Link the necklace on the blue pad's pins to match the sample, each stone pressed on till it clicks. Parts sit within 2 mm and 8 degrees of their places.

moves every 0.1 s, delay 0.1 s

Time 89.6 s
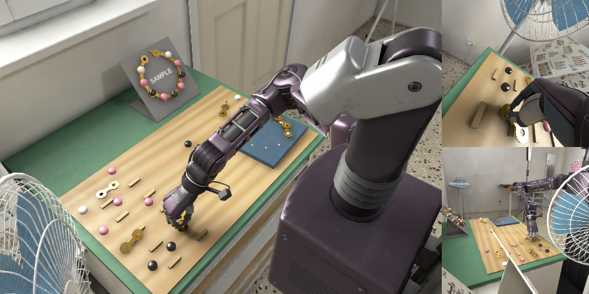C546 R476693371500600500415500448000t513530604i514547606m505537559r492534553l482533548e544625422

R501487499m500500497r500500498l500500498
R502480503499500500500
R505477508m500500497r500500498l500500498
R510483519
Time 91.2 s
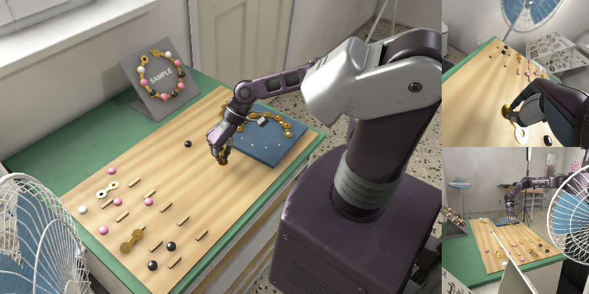C546 R503684422504600495417500444000t513530604i513547605m506538553r491535547l482535543e579616425

R526500548500498499500e500501500
R524501544500498499500e494500501
R521501539
R515502528500499499500
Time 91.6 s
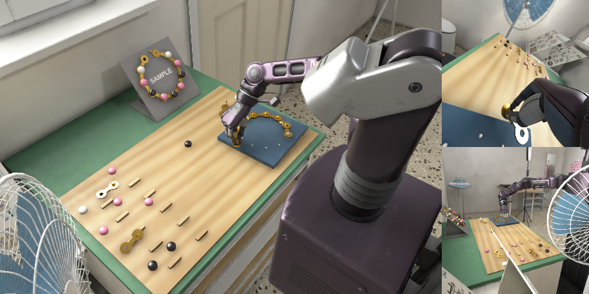C546 R515685443505600494419501441000t513530604i513547605m506538553r491535547l482535543e578617425

R509502517
R505502507500500499500
R501501502
hold
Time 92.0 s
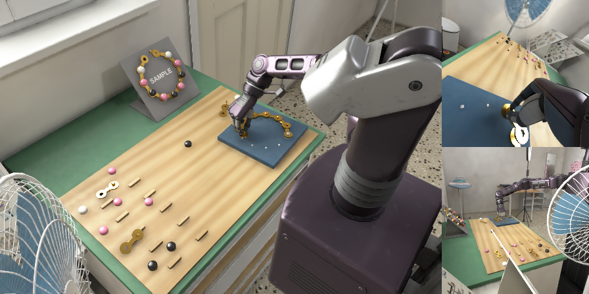C546 R518685449506600493419501441000t513530604i513547605m506538553r491535547l482535543e577618425

hold
R500500499
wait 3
R499500499502499501500
R499501499504498504500
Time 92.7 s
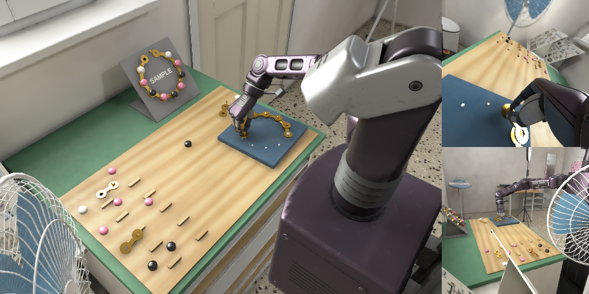C546 R518686449506600494419501441000t513530604i513547605m506538553r491535547l482535543e576619425

R499502500504497504500
R499504500
R499505499501499501500
R500506499
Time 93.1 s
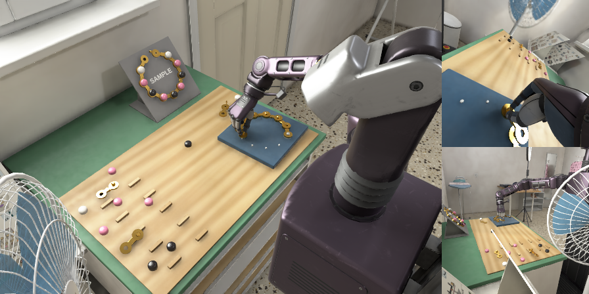C546 R517687450502600498421500439000t513530604i513547605m506538553r491535547l482535543e577619425

R500505499
R500505499
R500504499
R500504499
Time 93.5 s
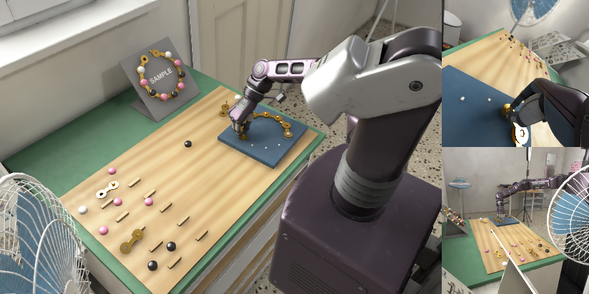C546 R517689450502600498421500438000t513530604i513547605m506538553r491535547l482535543e577620425

R500504499
hold
hold
R500500499t501509497i502492497r500501500
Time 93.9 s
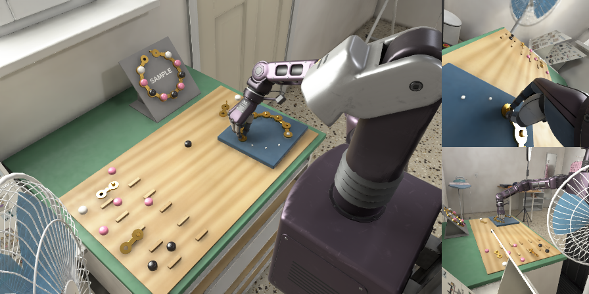C546 R517691450502600498421500439000t513530604i514547605m506538553r491535547l482535543e576621425

R500499499t500504499i500496499
R500494499t500499500i500501500r500499500
R499489498t500497500i499503500r500499500
R496484497500501500500t500495500i499504500
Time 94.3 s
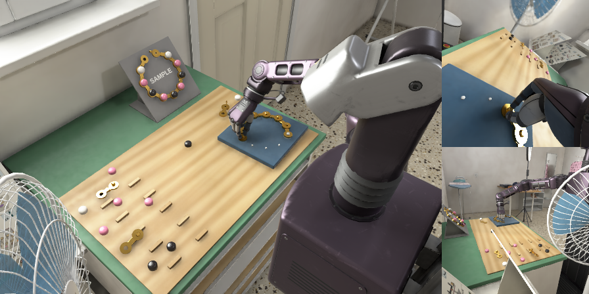C546 R517690450502600498421500439002t513528605i513548606m506538553r492535547l482535543e577621425

R490484494500502500500t500494500i499507500m500499503r500500502l500498502
R480489489500504500500t500497500i500505500r500499503l500499502
R469494485501507500500m500499506r500498504l501498504
R457498479501509500500t500501500i500501500m500500504r500499505l500500503e483496503
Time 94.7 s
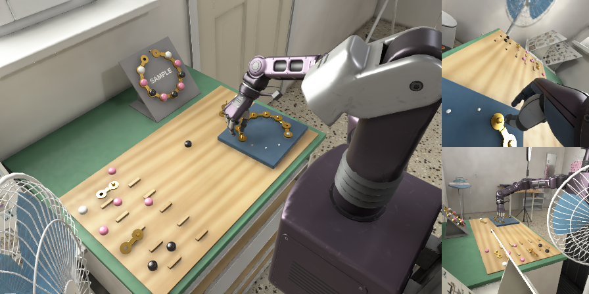C546 R510685446502600498418501443010t513523604i513554606m506537557r492534550l482534545e576618425

R450499476501510500500l500500502e477495503
R447500474500510500500m500500502r500501503l500500501
R447500474500510501500r500500502l500500501
R448500474501511501500m500500502l500500501
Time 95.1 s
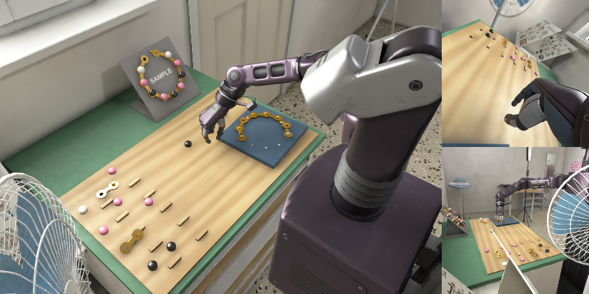C546 R490685437502600498411501454009t513524605i513555606m506536560r492534555l482533548e565617426

R448499475501511501500r500500501l500500501e465495499
R447499474501511501500m499500502l501499502e461493497
R447499474501511500500e457492494
R447499474501511500500m500500501e454493491
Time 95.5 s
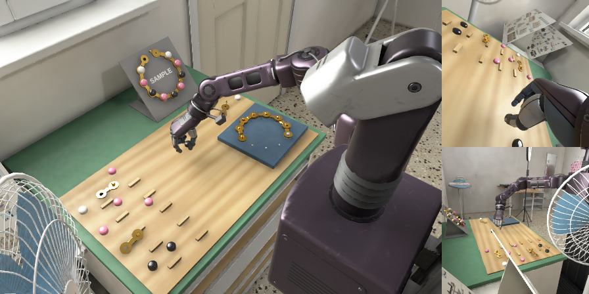C546 R470685427502600499405501468009t513524605i513555606m505536562r492534556l482533550e550615425

R447499474501510501500e453492487
R447500474501510501500e451493483
R447499474501511501500
R447501474501511501500
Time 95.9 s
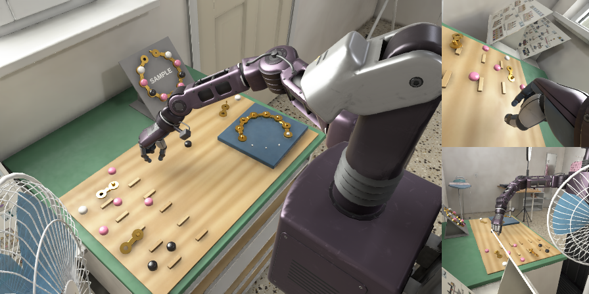C546 R449685417501600499402501482009t513524605i513555606m506536562r492534556l482533550e530613418

R449501475501511501500
R452503476501510501500
R459506479501508500500
R470509485501506500500
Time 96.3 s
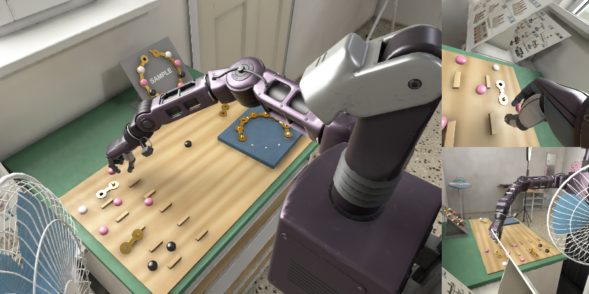C546 R430686408501600500400501495009t513524605i513555606m506536562r492534556l482533550e513615407

R481511491501504500500
R492511496
R498510498500501501500
R500507499
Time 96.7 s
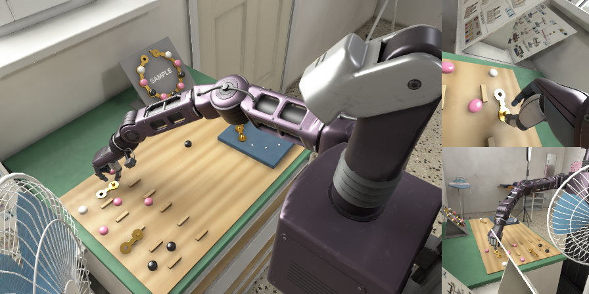C546 R425690406501600500400501498009t513524605i513555606m506536562r492534556l482533550e509619401

R500504500
R500502500
hold
hold
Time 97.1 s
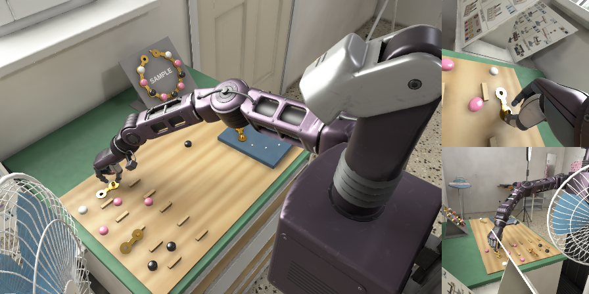C546 R425692406500600500400500499009t513524605i513555606m506536562r492534556l482533550e509621401

hold
R501502499
R501504500
R501506500
R500506499t500505500i500494500
